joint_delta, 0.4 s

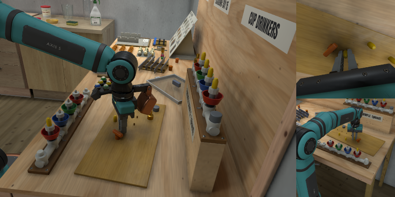R joints 0 -1 109 0 72 -24, 629 5 24, 0 0 -100, -41 91 0, 12. Camera 729 -625 496, -3 88 -48, 100 6 6

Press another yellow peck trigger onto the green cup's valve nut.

R500495486500519505488
